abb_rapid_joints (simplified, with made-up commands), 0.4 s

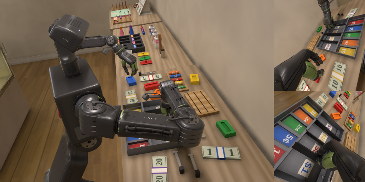R joints 78 32 -89 112 75 -74 6, 388 -59 73, -7 -36 -93, 28 89 -37, 0, tips 14 41 123, 23 53 125, 7 54 126, -10 43 56, -22 42 51. L joints 64 97 -63 121 112 -57 -31, 355 338 182, 0 -1 -100, -63 78 0, 16, tips 15 -31 124, 24 -63 125, 6 -63 125, -10 -41 66, -21 -39 60. Torso joints 453. Base. Camera -1 -879 847, 25 81 -53, 92 -37 -12
T_ROB_R: MoveAbsJ [77.7,32.3,-88.6,111.7,74.6,-73.7,6.5], v10, fine, tool0;
T_ROB_R: g_MoveTo 0.0;
T_ROB_R: Set_thumb [13.7,41.2,122.9];
T_ROB_R: Set_index [23.4,53.2,125.3];
T_ROB_R: Set_middle [6.6,53.6,125.8];
T_ROB_R: Set_ring [-9.9,43.2,55.9];
T_ROB_R: Set_little [-21.8,41.7,50.7];
T_ROB_L: MoveAbsJ [64.2,96.8,-63.0,121.5,111.8,-56.8,-31.5], v10, fine, tool0;
T_ROB_L: g_MoveTo 16.4;
T_ROB_L: Set_thumb [14.7,-31.2,124.1];
T_ROB_L: Set_index [23.7,-62.7,125.0];
T_ROB_L: Set_middle [6.3,-62.6,125.4];
T_ROB_L: Set_ring [-9.6,-40.6,66.4];
T_ROB_L: Set_little [-20.8,-38.8,59.8];
Set_torso [453.4];
Set_base [0.0,0.0,0.0];

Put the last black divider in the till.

T_ROB_R: MoveAbsJ [77.4,31.8,-88.8,111.2,74.2,-73.5,6.4], v10, fine, tool0;
T_ROB_R: Set_thumb [20.2,79.3,99.3];
T_ROB_R: Set_index [18.1,30.5,113.3];
T_ROB_R: Set_middle [3.6,28.7,108.9];
T_ROB_R: Set_ring [-10.0,43.4,55.8];
T_ROB_R: Set_little [-21.1,40.9,51.4];
T_ROB_L: Set_thumb [14.4,-30.8,123.9];
T_ROB_L: Set_middle [6.3,-62.5,125.4];
T_ROB_L: Set_little [-20.6,-38.7,59.8];
Set_base [-0.1,0.1,0.0];
